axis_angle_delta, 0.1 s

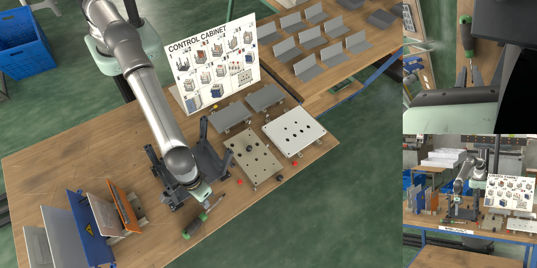R 850 -5 66, 45 9 -89, -86 -21 -45, 14. Base. Camera 935 -80 750, -40 26 -88, 52 85 2

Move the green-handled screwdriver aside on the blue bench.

position: 0.4 0.0 -1.0; rotation: -0.15 -0.92 0.35 0.3
base: 0.0 0.0 0.0
